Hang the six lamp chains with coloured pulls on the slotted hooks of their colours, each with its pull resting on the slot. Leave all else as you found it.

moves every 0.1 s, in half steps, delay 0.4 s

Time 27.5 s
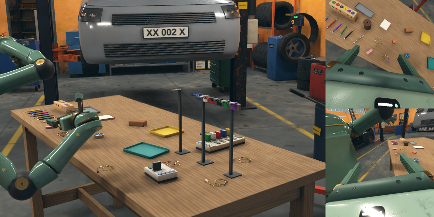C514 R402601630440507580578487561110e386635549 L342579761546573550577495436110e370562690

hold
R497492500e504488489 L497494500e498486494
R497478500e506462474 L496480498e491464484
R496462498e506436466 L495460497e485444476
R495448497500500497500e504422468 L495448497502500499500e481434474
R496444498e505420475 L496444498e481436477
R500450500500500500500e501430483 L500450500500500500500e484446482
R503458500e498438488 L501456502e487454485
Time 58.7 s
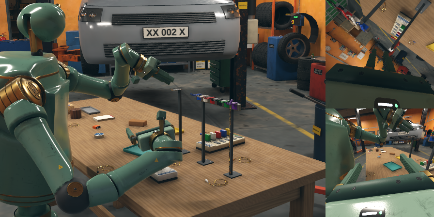C514 R483597576467491594593483531110e441616488 L504575661581555518452546575020e439590703

L459562587479476518500
L457562586479476518500e399482536
L456562587481476518500e407488524
L457562589483474517500e420506510
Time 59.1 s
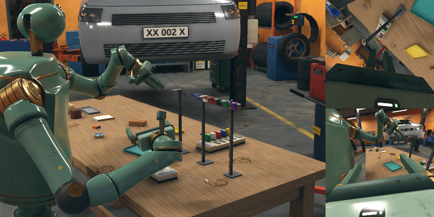C514 R483597576467491594593483531110e441616488 L495587679571568520436550558020e419590715

L456562587486472517500e436528496
L456562587486472517500e449542486
L453560587486472517500e456542482
L449554588487470519500e461532485
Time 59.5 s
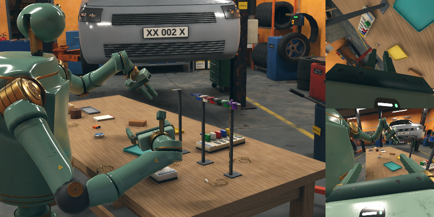C514 R483597576467491594593483531110e441617488 L486600697559578521422548539020e399588721

L444544589490470519500e467520489
L439532589491468518500e468508493
L433522588494468518500e470498499
L429510589496468519500e473490502
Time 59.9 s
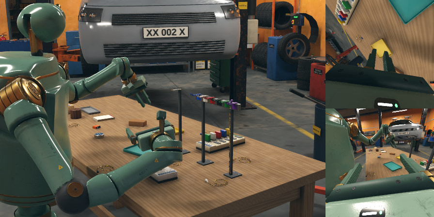C514 R483598576467491594593483531110e441616488 L477612715545587522411542517020e389597717

L426504589497468518500
L425500587499468517500
L422500587500468518500
L423498589501466520500e487484506
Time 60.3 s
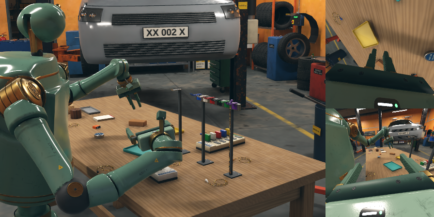C514 R483598576467491594593483531110e441617488 L463616733529593525405531495020e382598716

L423498589503466519500
L423500589504466517500
L422498587504468517500
L425498585506468516500
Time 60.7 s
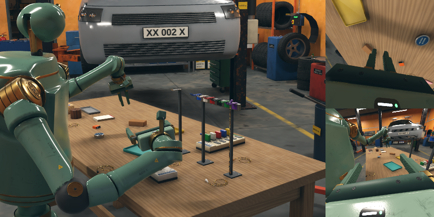C514 R483597576467491594593483531110e441616488 L448616751512595528406520473020e378594717

L428498582507470515500
L439500570509474514500
L450498555508480512500
L463498539505486509500
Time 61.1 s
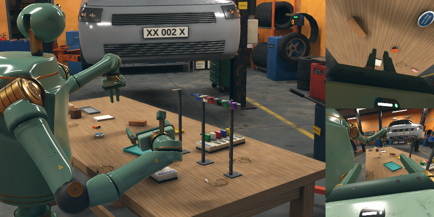C514 R483597576467491594593483531110e441616488 L432615770494595531413510452020e377591719

L475500526504490505500
hold
L497500503
L499500498501500502500
